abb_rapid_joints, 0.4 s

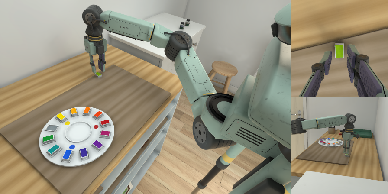R joints 44 110 -88 72 -71 98 44, 820 -60 58, 0 0 -100, -25 -97 0, 30. Torso joints 550. Base. Camera 274 431 543, 34 -66 -67, -82 -55 12
MoveAbsJ [43.5,110.0,-88.1,71.7,-71.3,98.0,44.1], vmax, fine, tool0;
g_MoveTo 29.5;
Set_torso [550.4];
Set_base [0.0,0.0,0.0];

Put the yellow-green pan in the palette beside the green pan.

MoveAbsJ [43.8,109.5,-88.5,72.5,-72.0,97.2,43.4], vmax, fine, tool0;
